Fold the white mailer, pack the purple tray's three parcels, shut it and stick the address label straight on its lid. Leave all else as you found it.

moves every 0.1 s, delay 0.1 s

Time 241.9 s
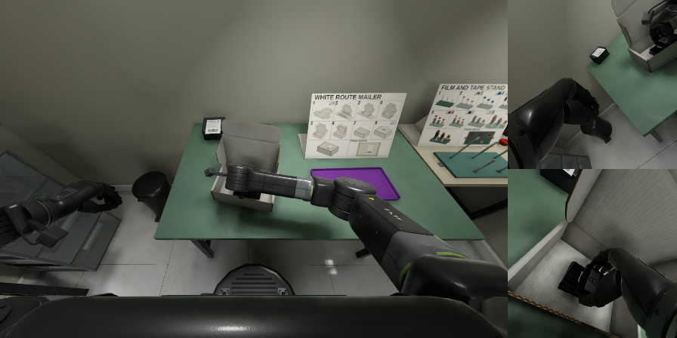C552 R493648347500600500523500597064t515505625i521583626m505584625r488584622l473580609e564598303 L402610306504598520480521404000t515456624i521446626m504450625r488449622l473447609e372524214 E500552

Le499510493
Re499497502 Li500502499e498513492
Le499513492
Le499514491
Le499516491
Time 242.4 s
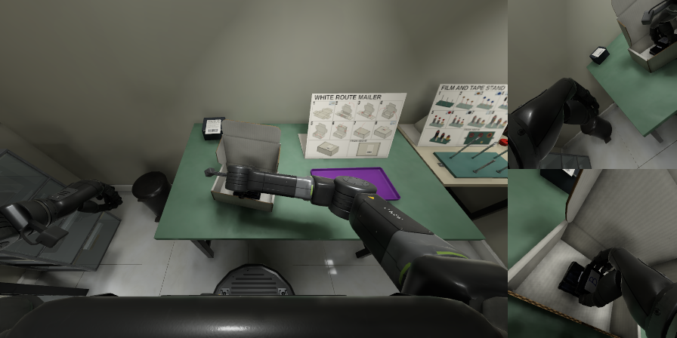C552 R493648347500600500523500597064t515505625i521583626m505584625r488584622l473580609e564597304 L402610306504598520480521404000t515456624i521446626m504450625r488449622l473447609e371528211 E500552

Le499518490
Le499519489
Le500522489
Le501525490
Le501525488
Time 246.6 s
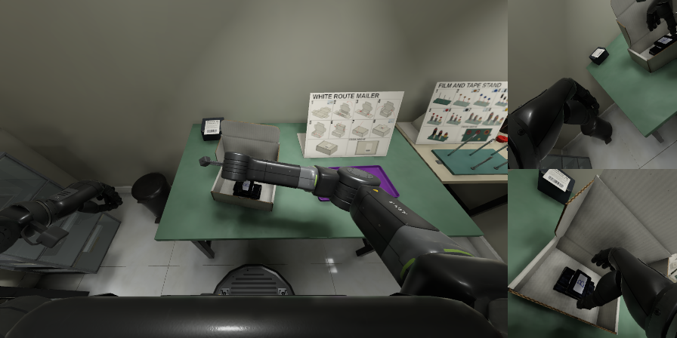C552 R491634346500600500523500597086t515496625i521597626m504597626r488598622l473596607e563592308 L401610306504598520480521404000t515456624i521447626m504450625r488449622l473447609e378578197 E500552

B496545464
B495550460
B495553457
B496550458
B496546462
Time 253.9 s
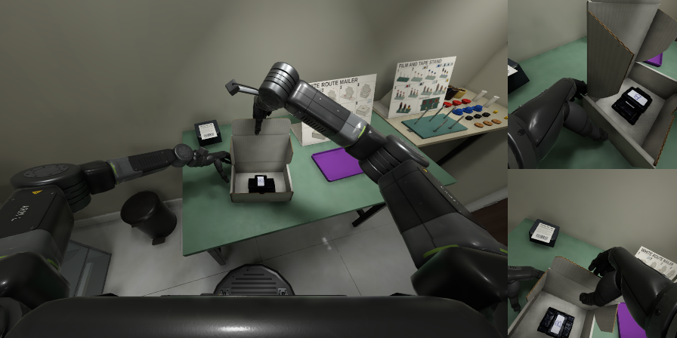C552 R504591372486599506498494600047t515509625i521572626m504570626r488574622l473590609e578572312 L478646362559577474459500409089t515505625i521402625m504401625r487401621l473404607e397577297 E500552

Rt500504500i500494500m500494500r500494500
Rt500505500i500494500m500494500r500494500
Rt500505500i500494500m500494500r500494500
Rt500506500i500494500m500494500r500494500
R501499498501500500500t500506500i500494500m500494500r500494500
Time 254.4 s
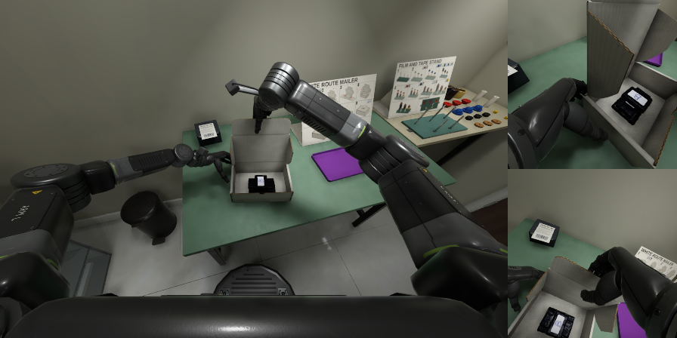C552 R504591372486599506498494600032t515515625i521563626m504561626r488565622l473590609e578572312 L478646362559577474459500409089t515505625i521402625m504401625r487401621l473404607e397577297 E500552

R501499494505500500500t500507500i500494500m500494500r500494500
R501499490510500500500t500507499i500494499m500494499r500494500e511505495
R501500487513500501500t500507499i500494499m500494499r500494499e513506494
R501500486513500501500t500506500i500494500r500494499
R501501483516500500500t500505500r500494500
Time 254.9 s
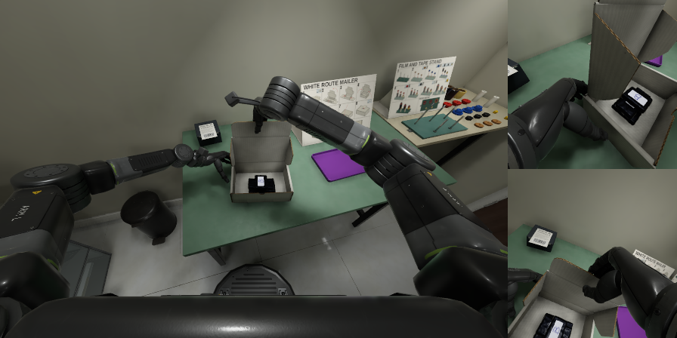C552 R504591369486597519499480598013t515525624i521554625m504552625r488556622l472590609e582574310 L478646362559577474459500409089t515505625i521402625m504401625r487401621l473404607e397577297 E500552

R501502482518500500500t500504500m501500500
R501504483520500500500t500505500m500501500
R501505487520500501500t500505500
R501506490520500501500t500505500
R501508492519500501500t500505500
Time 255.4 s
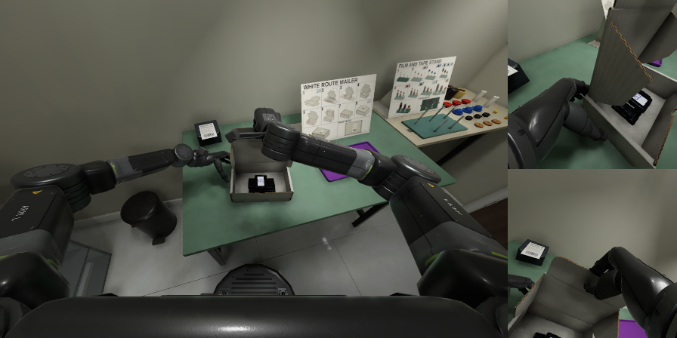C552 R504592364485586549499450587004t515533624i521551626m504552625r488551622l472590609e587581305 L478646362559577474459500409089t515505625i521402625m504401625r487401621l473404607e397577297 E500552

R501510494520500500500t500502500i500496499m500499500r500498500e506516489
R501512497520500500500t500508497i499492497m500497499r500496500
R501515499520500500500t501514495i499487495m501496498
R501518501519500500500t501516494i499486495m501496498r500497498
R501521503519500500500i499489496r501495497
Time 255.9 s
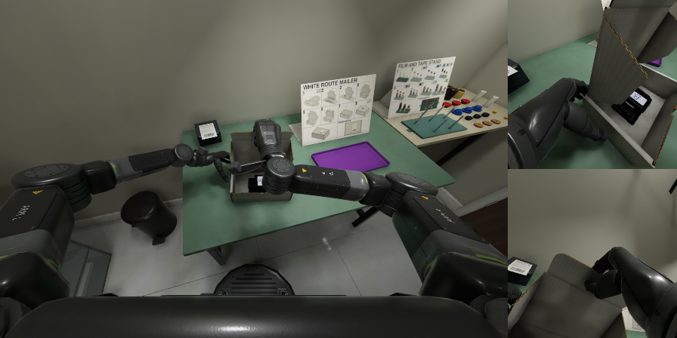C552 R504595363485564575499424564000t515536623i521550625m504550625r488550623l472590609e590590300 L478646363559577474459500409089t515505625i521402625m504401625r487401621l473404607e397577298 E500552

R501523504518500500500t501512496m500496498r501494497
R501525505516500500500r501494497e496514491
R501526506514501500500
R501524507513501500500
R501523508512500500500
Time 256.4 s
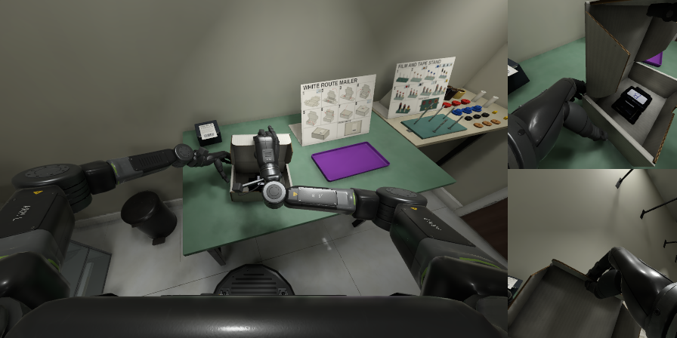C552 R504602365485538591500408539000t515536624i521549625m504551625r487550622l472590609e589598295 L478646363559577474459500409089t515505625i521401625m504401625r487401621l473404607e397577298 E500552

R501523508509500500500
R501523507506500500500t502515495i499490496m500495498r501496498l500499500
R501520505 Li500501501
hold
Rr501494497l500498500
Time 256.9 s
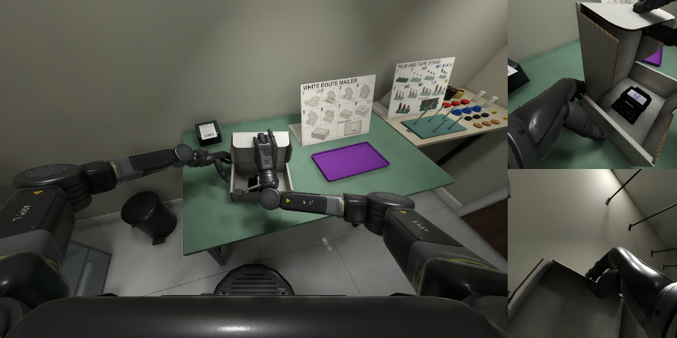C552 R504606368484522596500402522002t515537623i521552626m504555626r487554623l472589609e585602294 L478646363559577474459500409089t515505625i521401625m504401625r487401621l473404607e397577298 E500552

Li500501500
hold
Rl500498500
hold
L500501501
Rr501494497l500499500 L500501502
hold
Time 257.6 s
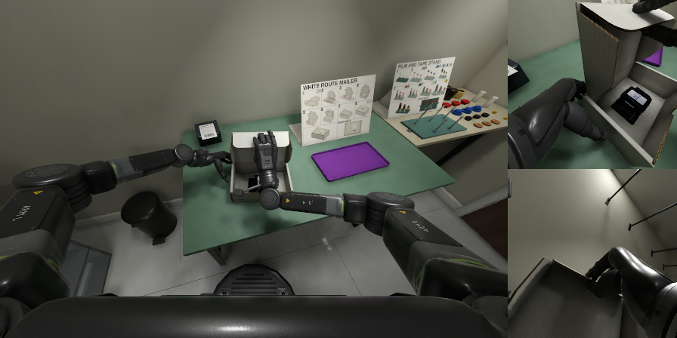C552 R504606368484522596500402522002t515537623i521553626m504555626r487554623l472585609e585602294 L478646363559577474459500409089t515505625i521402626m504401625r487401621l473404607e397578298 E500552

hold
Rr501495498l500499500
hold
R502509500492501499500t501507498i500493498m500496498r501497499
R502502497485501499500t500499500i500501500m500499500r500499500l500501500
R502496494480500500500m500501500r500501500l500502500e512491502
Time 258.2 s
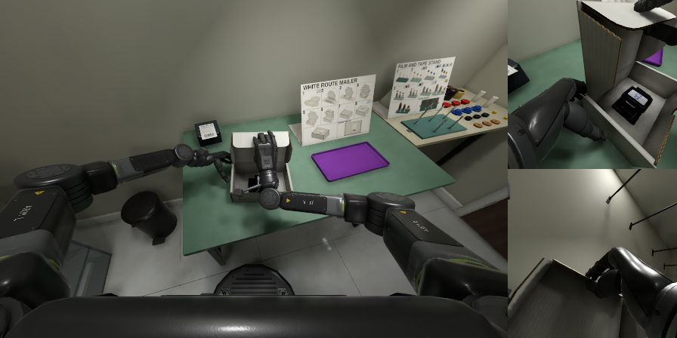C552 R504606367485525596499403526003t515537623i521554627m504557627r487556623l472584609e586602294 L478646363559577474459500409089t515505625i521402626m504401625r487401621l473404607e397578298 E500552

R502490492478500500500t500498500i499500500r500501499l500503500
R502485491477500499500t500499499i500503500m500501499r500502499l500503500
R502483490477500499500t500498500i500506501m500502500l500503500
R501480489479500499500t500491500i500508498m500509499r500509499l500507498
R501479488480500499500t500485501i500518496m500512499r500513499l500510497e500483512
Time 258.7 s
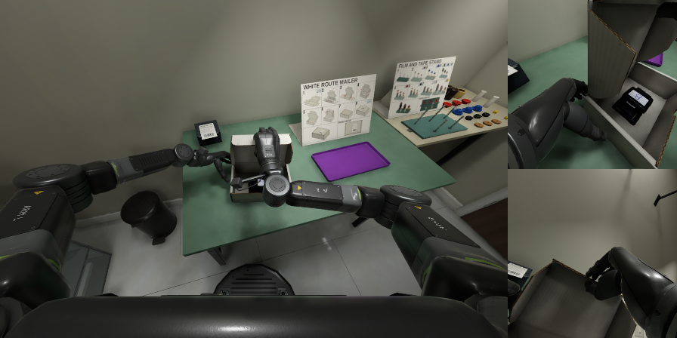C552 R504601362485558580499419558009t515534623i521557627m504559626r487558623l471589609e590596295 L478646363559577474459500409089t515505625i521402626m504401625r487401621l473404607e397578297 E500552

R501477488480500500500t500481501i500521497m500515499r499517500l500510496e497481514
R501476489480500500500t500480501i500521499m500517500r500516500l500510495e495480515
R500476494480500499500t500485500i500514501m500515500l500510494e492479516
R500476501479500499500t500492500r501506500l501506496e490477517
R500478507479500499500t500499500r501506499l501502499e488476517
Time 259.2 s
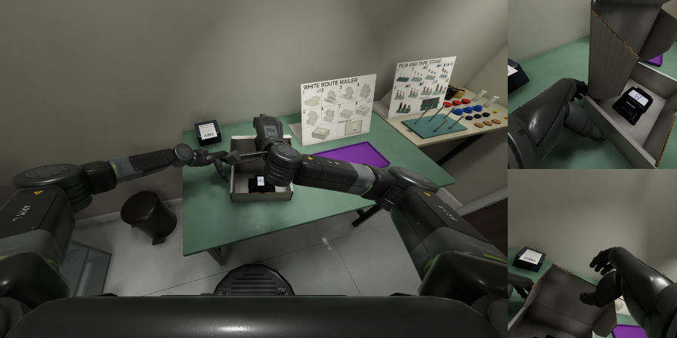C552 R504591357485582556498443582060t515508625i521583625m504582625r487580622l471605602e589587302 L478646363559577474459500409089t515505625i521402626m504401625r487401621l473404607e397578297 E500552

R501482512480500499500t500502500l501497502e488478515 L501499499
R500486516480500500500e487480513
R500490518480500500500r500501500l500497502e486481512
R500495519480500500500l500497502
R501500521481500500500l500497502
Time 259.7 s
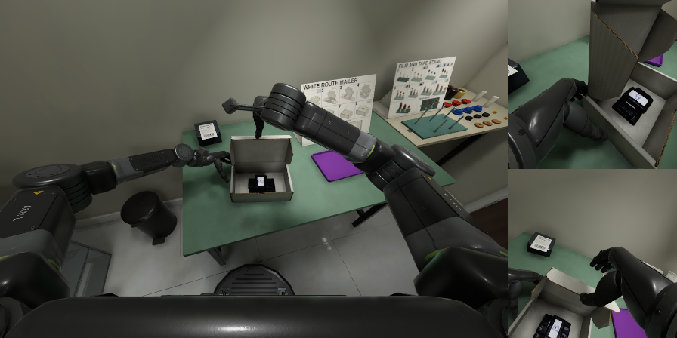C552 R504585362486595527498472596061t515509624i521585625m504585625r487585621l472603603e583577309 L478646363559577474459500409089t515505625i521402626m504401625r487401621l473404607e397577297 E500552

R501506520481500500500l500497502
R500511518482500500500l500497502
R500511513487500500500l500497502
R501506506494500500500l500497501
Rl500497502
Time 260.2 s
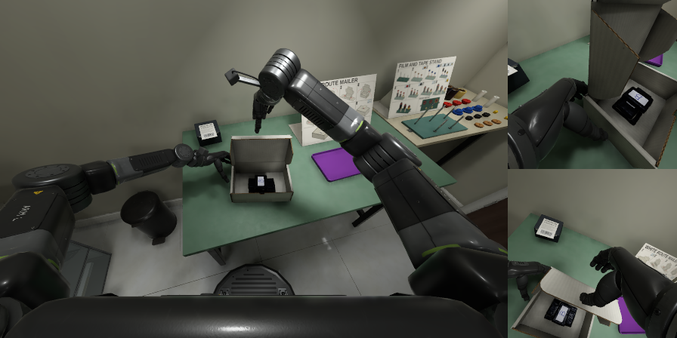C552 R504589371486599495498505600061t515509624i521585625m504585625r487585622l472597606e575572313 L478646362559577474459500409089t515505625i521402626m504401625r487401621l473404607e397577297 E500552

Rl500497501
Rl500498501
R501500499500501500500l500497501
R501505498497500500500l500497501 L501499498
R501511496495499500500l500496501 L501499497500499500500
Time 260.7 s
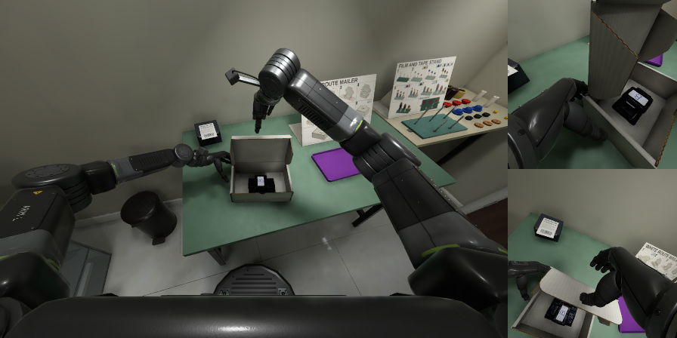C552 R504589371486599494498505600061t515509624i521585625m504585625r487585622l472591608e575572313 L478646363559577474459500409089t515505625i521402626m504401625r487401621l473404607e397577297 E500552

R501512494496499500500l500497501
R501509491l500497500
R502508483
R502509474
R502512469
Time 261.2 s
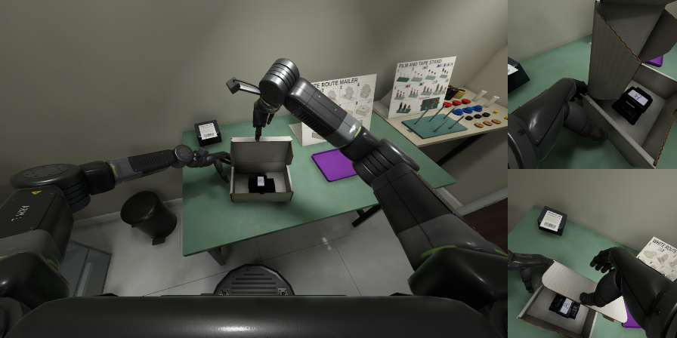C552 R504595366486599490497510599061t515509624i521585625m504585625r487585622l472587609e576575312 L478646362559577474460500408089t515505625i521402626m504401625r487401621l473404607e397577297 E500552

R502514469
R502518474e511512492
R501520480
R501521486
R501523489
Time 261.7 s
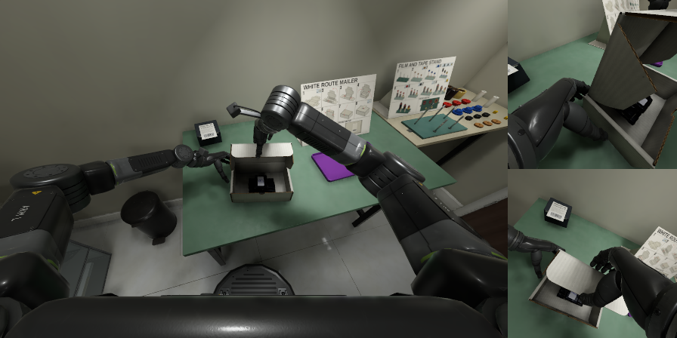C552 R504603354486599490497509600062t515508624i521585625m504585625r487585622l472587609e581582308 L478646362559577474460500408089t515505625i521402626m504401625r487401621l473404607e396577297 E500552

R501523492500500500500i500499500
R501523493502500500500l500499500
R501521494503500500500t501507500i500496500m500498500r500499500l500495500
R501519495504500500500t501510500
R501518496504500500500i500496500
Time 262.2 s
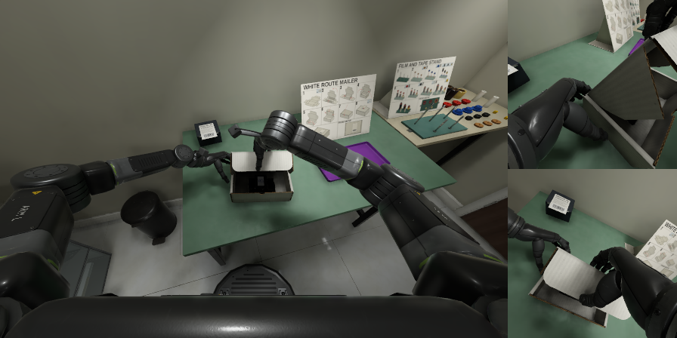C552 R504613351486599493497507600063t515507624i521584625m504585625r487585621l472583609e583588304 L478646362559577474460500408089t515505625i521402626m504401625r487401621l473404607e397577297 E500552

R501518496503500500500t500508500m500497500r500498500
R501517497503500500500m500498500r500499500
R501518497503500500500t500504500i500498500
R501517496504500500500t500503500i500499500m500499500
R501517495506500500500t500502500
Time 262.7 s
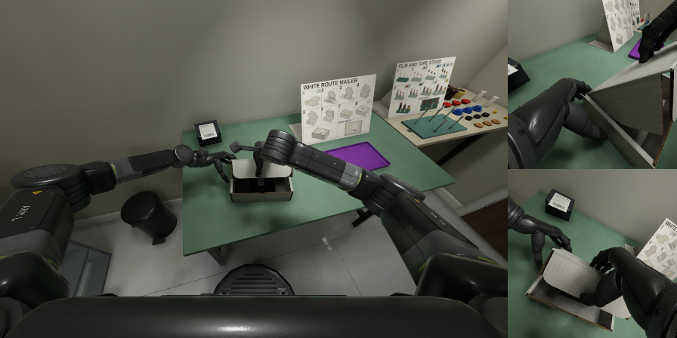C552 R504620350486599499497500600060t515509625i521583625m504585625r488584621l472582609e585593300 L478646362559577474460500408089t515505625i521402626m504401625r487401621l473404607e397577297 E500552

R501516493508500500500i500501500m501500500
R501516491510500500500
R502515491511500500500t500507500m500499500e508510488
R501515491511500501500t500509500i500497500m500497500e507510488
R502514492510500501500t500510500
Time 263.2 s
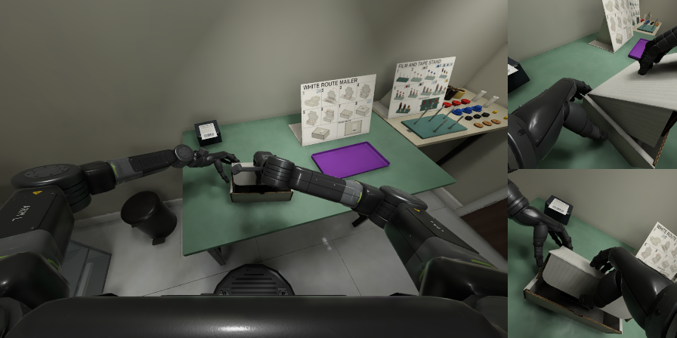C552 R505628347486598517497483598064t515506624i521584625m504586625r488584621l472582609e588598295 L478646362559577474460500408089t515505625i521402626m504401625r487401621l473404607e397577297 E500552

R501513492509500500500
R501512493508500500500r500499500
R501510494507500500500
R501507495504500500500
Rt500506499
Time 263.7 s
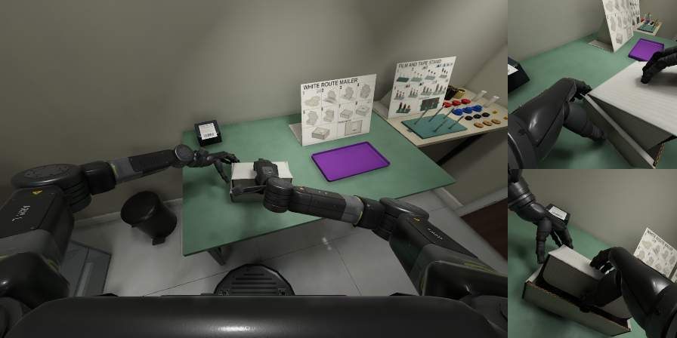C552 R505632344485594532497467594062t515509625i521584625m504587625r488585621l472582609e590603290 L478646362559577474460500408089t515505625i521402626m504401625r487401621l473404607e397577297 E500552

R501502499t500505500m499496500
hold
Rt500503500i500498500m499497500r500499500
hold
Rt501506500i500497500m500495500
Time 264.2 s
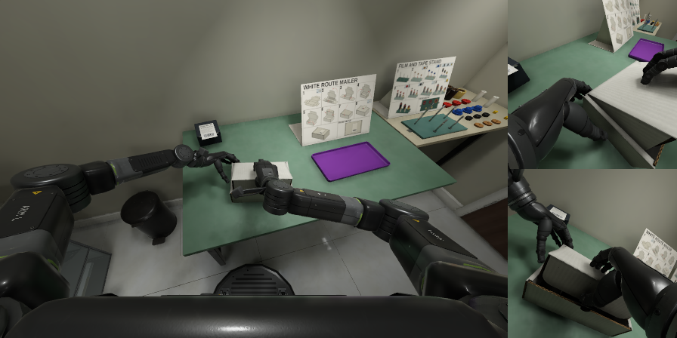C552 R505633343485593533497467594063t515508624i521584625m504587625r488585621l472582609e591604289 L478646362559577474460500408089t515505625i521402626m504401625r487401621l473404607e397577297 E500552

Rt501508500i500496500 L501498498
hold
hold
hold
R501502497499501500500t500506500i500497500m500496500
R502503495497501500500t500502500i500499500m500499500r500499500
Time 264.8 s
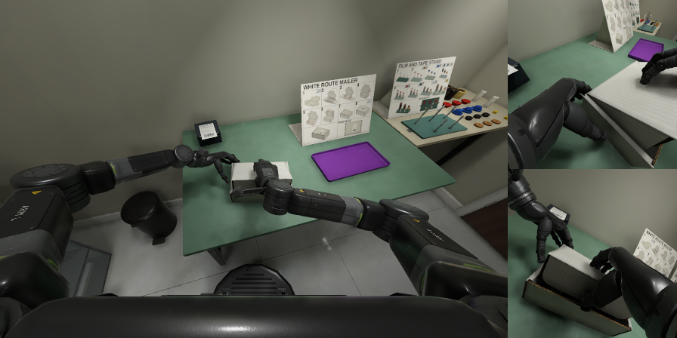C552 R505633343485593532497467594063t515508624i521584625m504587625r488585621l472582609e591604289 L479646362559577474460500408089t515505625i521402626m504401625r487401621l473404607e396577297 E500552

R502504493492500500500t500499500i500501500m500501500r500501500
R502504493489500500500t500498500i500501500m500501500r500501500l500502500
R501504493487500500500t500499500i500502500m500501500r500501500l500503500
R501505492487500499500t500498500i500502500r500502500l500504500
R501506493488500499500t500495500i500507500m500503500r500506500l500507500e497495506
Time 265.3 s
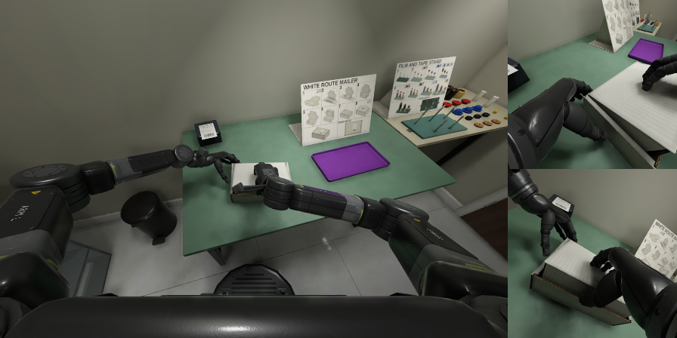C552 R505635340485597518497481598069t515506624i521586625m504592625r488588621l472584609e590603289 L478646362559577474460500408089t515505625i521402626m504401625r487401621l473404607e396577297 E500552

R501506495489500500500t500492500i500509500m500506500r500509500l500512498
R500505497490500500500m499505500
R500505498492500500500r500503500l500506498
R500505499494501500500
R501505500496501500500l500502499
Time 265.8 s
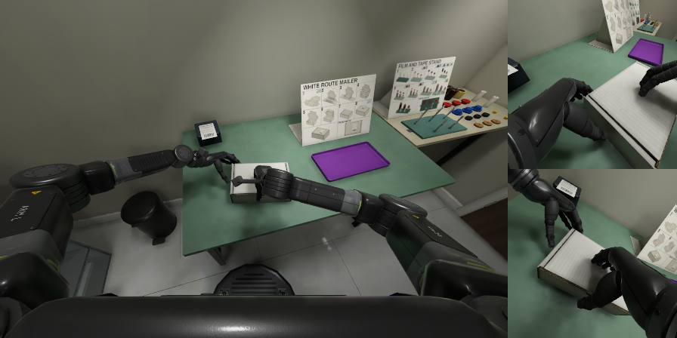C552 R505638338486599502497497600085t515497624i521595625m504599625r487597621l472596607e589602292 L478646362559577474460500408089t515505625i521402626m504401625r487401621l473404607e396577297 E500552

R501504500498500500500
hold
Rm500500501
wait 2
R502488499t500505500i500493500m500493501r500494500l500499501 L497488504t500495500i500505500m500506501r500506500l500506502
R505474499498499500500t500511500i500488500m500488501r500488500l500494503 L494475509t500490500i500510500m500512501r500512500l500512503
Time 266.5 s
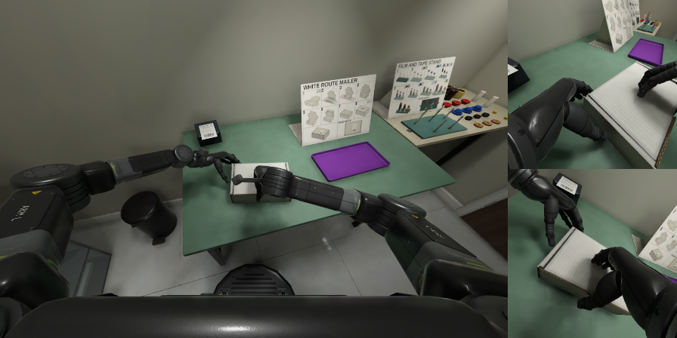C552 R505638338486599501497498600085t515497624i521595625m504599625r487596621l472597606e589602292 L478646362559577474460500408089t515505625i521402626m504401625r487401621l473404607e396577297 E500552

R520465498500494499500t500512500i500487500m500488500r500488500l500492503 L493460509t500489500i500511500m500512501r500513500l499513502e491473502
R537468495500489498500t500511500i500487500m500488500r500488500l500489502 L495453503t500490500i500510500m500512500r500512500l499509500e489467501
R551475493501485498500t500511500i500488500m500488500r500488500l500489501 L497447500t500490500i500510500m500512500r500512500e488465499
R557481493501483498500t500510500i500490500m500488500r500489500l500488500 L497451498t500490500i500511500m500512500r500512500l500506499e489470497
R559485493501482498500t500510500i500495500m500493500r500495500l500489500 L495476498t500491500i500511500m500513500r500512500l500503499e493488496
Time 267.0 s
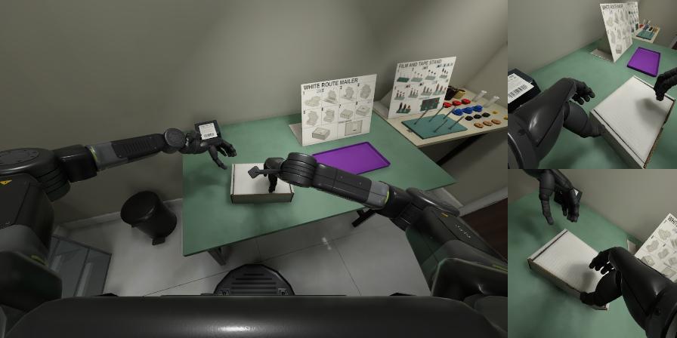C552 R518625336489599499484499599052t515512625i521577625m504581626r488579622l472584609e602593289 L476628365559577475460500408058t515491625i521417626m504418626r487419621l473421610e392565297 E500552

R558486493501482498500t500502500i500497500m500495500r500496500l500495500 L493505499t500490500i500511500m500506500r500505500l500503500e498505497
R558486494501483498500t500503500m500496500r500498500l500497500 L493525499t500491500i500506500m500505500r500504500l500504500e503517500
R558486494501483497500m500499500 L495530499t500498499i500503499m500503499
R558486493501482497500t501510498i500495499m500497499 L498520499t501493499i500506499m500504499
R558486492501482497500t500501500i499500500m500499500 Lt500498500i500502500m500501500
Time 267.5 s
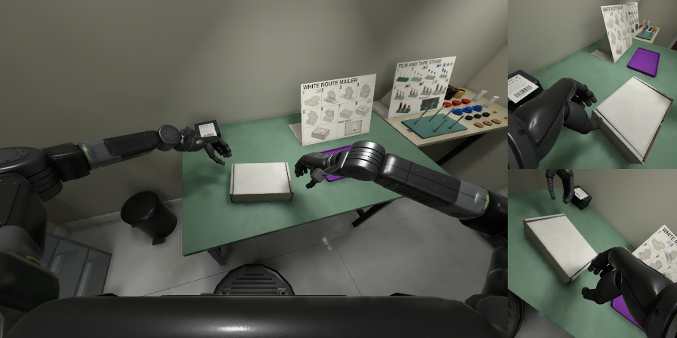C552 R544619333493600498458499591037t515520625i521571625m504572626r488572622l472574609e628574269 L473627365559577474460500408033t515478625i521430626m504430626r487429621l473427609e391566296 E500552

R559486492501482498500t500500501i500501500 L500500499t500493499i500503500m500501500
R558486493501482498500t500497501 Lt499500500i500498500m500499500
R558486493502482498500 Li500498500m500499500
R554487493501483498500
R534491495501489498500
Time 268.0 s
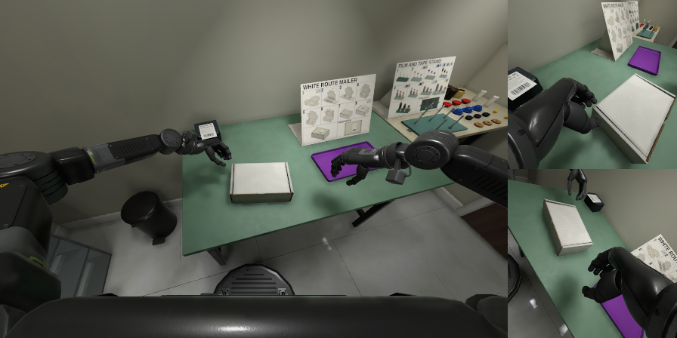C552 R576612330498600500430499571033t515523625i521571625m504571625r488571622l472574609e637558249 L472631365559577474460500408027t515474624i521432625m504432625r487430621l473429609e391567296 E500552

hold
R500499499 Lt500501500
hold
hold
hold
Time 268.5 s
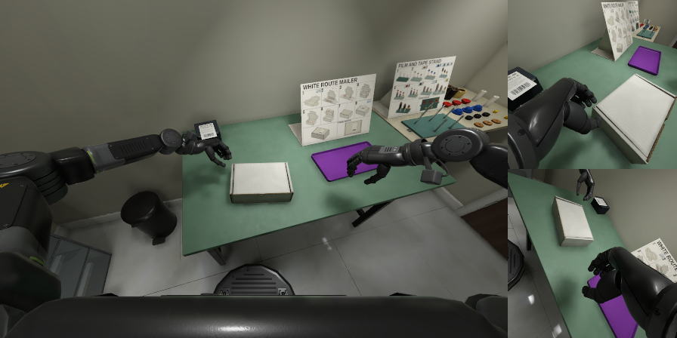C552 R585610329500600500423500564033t515523625i521571625m504571625r488571622l472574609e638555245 L473631365559577474460500408029t515475624i521431625m504431625r487430621l473429609e391567296 E500552

L499499499
R498500499 L498499500
hold
hold
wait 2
B502495502
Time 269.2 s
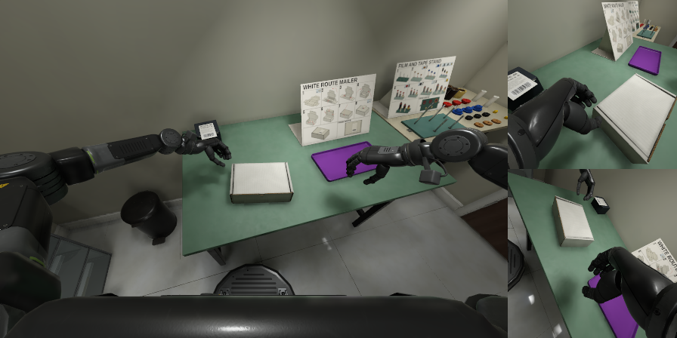C552 R585610329500600500423500564033t515523625i521571625m504571625r488571622l472574609e638555245 L472631365559577474460500408029t515475624i521431625m504431625r487430621l473429609e391567296 E500552

B505486507
B508475512
B511466516
B514458520
B516451523
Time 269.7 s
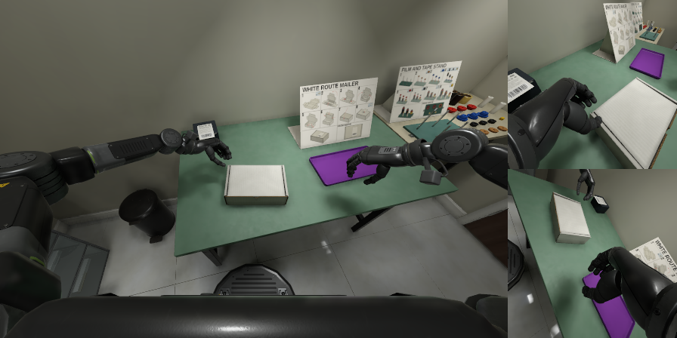C552 R586610329500600501423500564033t515523625i521571625m504571625r488571622l472574609e637555244 L473631365559577474460500408029t515475624i521431625m504431625r487430621l473429609e391567297 E500552

B518445526
B520442528
B521441529
B521441528
B520443527
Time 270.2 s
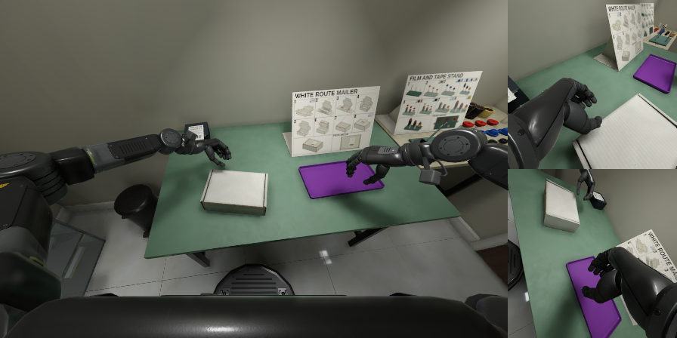C552 R585610329500600500423500564033t515523625i521571625m504571625r488571622l472574609e634555243 L472631365559577474460500408029t515475624i521431625m504431625r487430621l473429609e388567297 E500552

B518446526
B516452524
L497499498 B514459520
B511467516
B508476511
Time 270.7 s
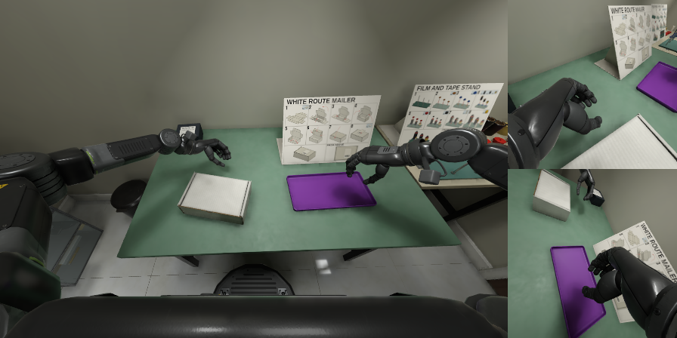C552 R584610329500600500423500564033t515523625i521571625m504571625r488571622l472574609e635555244 L471631365559577474460500408029t515475624i521431625m504431625r487430621l473429609e388567296 E500552

B504486507
hold
hold
hold
hold
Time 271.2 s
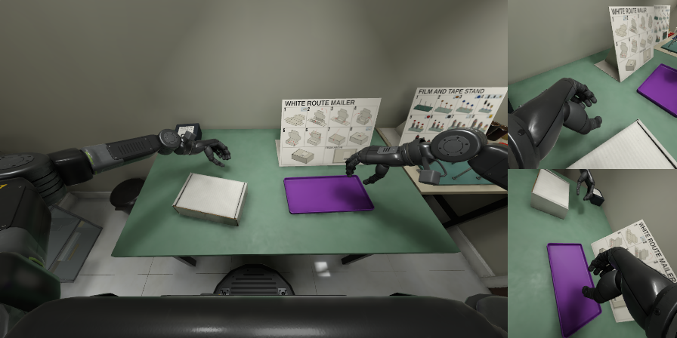C552 R585610329500600500423500564033t515523625i521571625m504571625r488571622l472574609e638555245 L471631365559577474460500408029t515475624i521431625m504431625r487430621l473429609e390567296 E500552

hold
hold
hold
hold
hold
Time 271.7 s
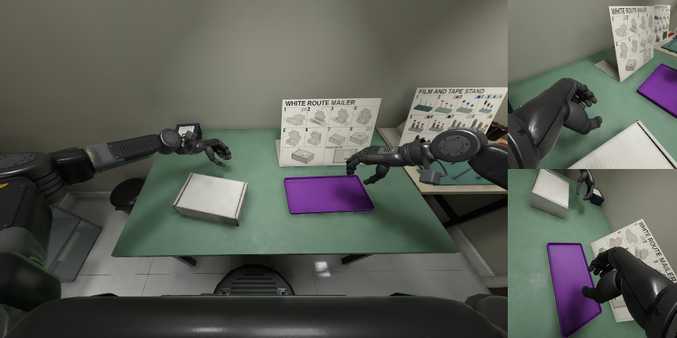C552 R585610329500600500423500564033t515523625i521571625m504571625r488571622l472574609e637555245 L472631365559577474460500408029t515475624i521431625m504431625r487430621l473429609e391567296 E500552

L487482506504496502500
L475465512509492505500
L470452517512490507500
L471451516511490508500e488451492
L473450517511490508500e494446492
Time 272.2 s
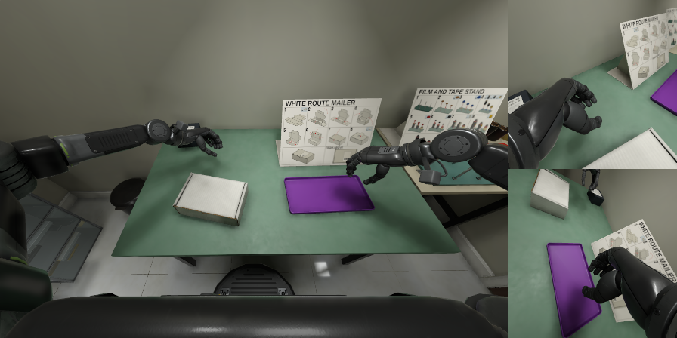C552 R585610329500600500423500564033t515523625i521571625m504571625r488571622l472574609e638555245 L463618371555583490470509405029t515475624i521431625m504431625r487430621l473429609e386558293 E500552

L472451517511490508500e496446490
L473451517512490508500e497456489
L472453518512490509500e495471487
L471462519512489509500e492491488
L469475520513488509500e491507491
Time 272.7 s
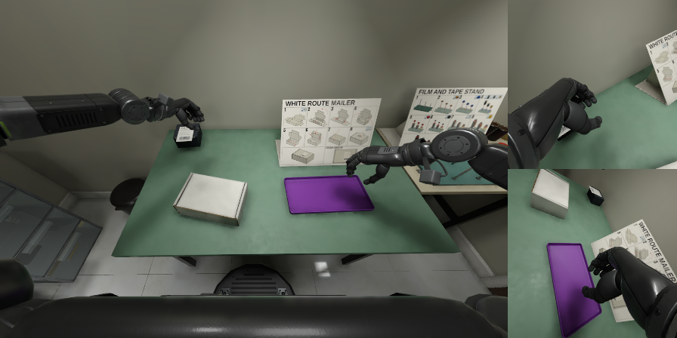C552 R585610329500600500423500564033t515523625i521571625m504571625r488571622l472574609e638555245 L449594381542589516484525404029t515475624i521431625m504431625r487430621l473429609e383535288 E500552

L469490520514488509500
L469504520514488509500
L469519521514488510500
L469529521514488510500
L469535521514488509500
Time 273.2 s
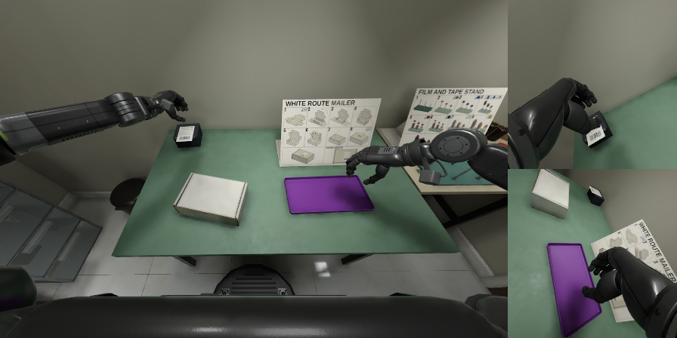C552 R585610329500600500423500564033t515523625i521571625m504571625r488571622l472574609e638555245 L435593391524588541497543410029t515476624i521431625m504431625r487430621l473429609e379545286 E500552

L468538521514488509500
L470539521514489510500e510545505
L472540520513489509500e514544506
L479542514510492507500e515539506
L487543507507495505500e515534504
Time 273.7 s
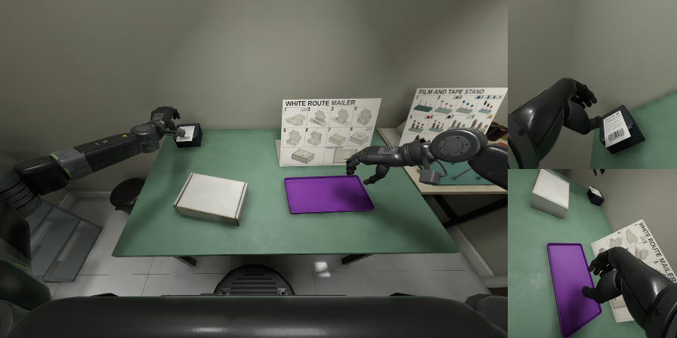C552 R585610329500600500423500564033t515523625i521571625m504571625r488571622l472574609e638555245 L417614404499577564506563423029t515476624i521431625m504431625r487430621l473429609e383567288 E500552

L495539501
L499533498
L500520497
hold
hold
